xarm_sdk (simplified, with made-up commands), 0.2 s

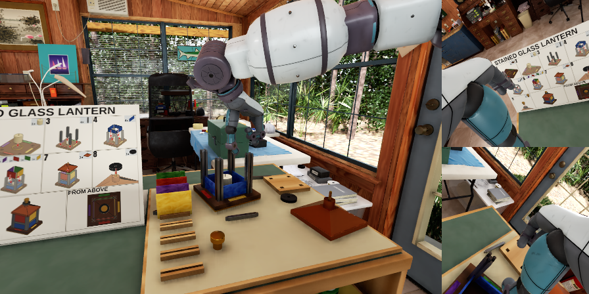R 797 -402 142, 0 -7 -100, 8 -99 7, 37, tips 22 17 147, 24 95 141, 8 54 94. L 740 171 348, 0 0 -100, -100 0 0, 119, tips 22 14 152, 30 -130 154, 6 -130 154. Base. Camera 319 20 311, 79 -55 -26, -57 -82 0
right.set_servo_cartesian([796.8, -401.6, 142.3, 176.1, 0.3, 4.7])
right.set_gripper_position(267)
right.move_thumb(22.3, 16.8, 147.0)
right.move_index(23.6, 94.8, 140.8)
right.move_middle(8.0, 54.3, 93.5)
left.set_servo_cartesian([739.6, 170.9, 347.8, 180.0, 0.0, -90.0])
left.set_gripper_position(850)
left.move_thumb(21.5, 13.6, 151.9)
left.move_index(29.9, -129.6, 153.6)
left.move_middle(5.8, -130.1, 154.5)
base.move(0.0, 0.0, 0.0)

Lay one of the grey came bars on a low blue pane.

right.set_servo_cartesian([800.2, -410.2, 135.3, 175.6, 0.1, 8.7])
right.set_gripper_position(195)
right.move_thumb(23.8, 23.6, 134.7)
right.move_index(25.6, 85.8, 135.7)
right.move_middle(8.0, 54.3, 93.4)
left.set_servo_cartesian([739.5, 171.0, 347.6, 180.0, 0.0, -90.0])
base.move(0.0, -0.1, 0.0)
